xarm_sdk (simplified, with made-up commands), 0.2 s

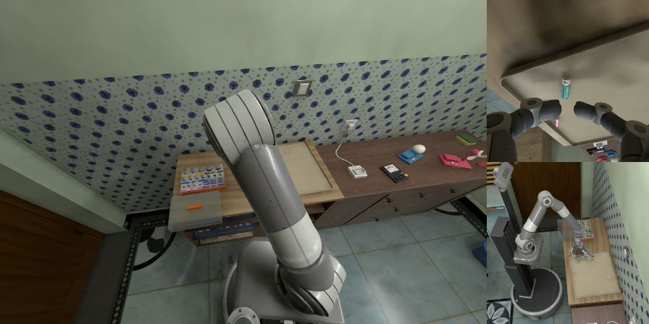R 483 72 902, 7 -43 -90, 99 -10 12, 15, tips 0 -21 158, 30 125 156, 0 18 160, -30 124 158. Base. Camera 15 163 1652, 62 4 -78, 7 -100 0
arm.set_servo_cartesian([483.4, 72.4, 902.4, 172.3, 24.8, 81.1])
arm.set_gripper_position(85)
arm.move_thumb(0.0, -20.6, 157.8)
arm.move_index(30.3, 124.9, 156.5)
arm.move_middle(0.0, 17.9, 160.2)
arm.move_ring(-30.3, 123.8, 157.9)
base.move(0.0, 0.0, 0.0)

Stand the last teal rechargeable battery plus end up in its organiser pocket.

arm.set_servo_cartesian([484.0, 72.3, 894.5, 172.1, 25.1, 79.9])
arm.move_thumb(0.0, -20.2, 157.0)
arm.move_index(30.3, 124.5, 156.4)
arm.move_middle(0.0, 17.7, 160.4)
arm.move_ring(-30.3, 125.1, 157.0)
base.move(0.1, 0.0, 0.0)
